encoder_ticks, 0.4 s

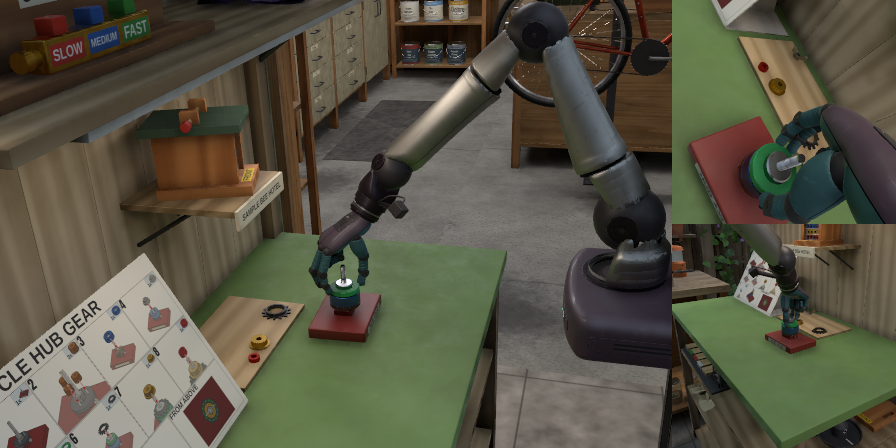R joints 13 29 13 106 46 22 -79, 563 56 83, 0 0 -100, 82 57 0, 51, tips 16 11 124, 24 78 125, 6 77 125, -10 42 58, -22 41 53. Torso joints 673. Base. Camera 157 1264 770, 30 -87 -40, -95 -29 -7
2200,2379,2195,3251,2576,2302,1154,51,16,11,124,24,78,125,6,77,125,-10,42,58,-22,41,53,673,0,0,2048

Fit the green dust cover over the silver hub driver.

2200,2378,2194,3251,2576,2302,1155,56,16,8,124,24,81,125,6,81,125,-10,41,58,-21,41,53,673,0,0,2048
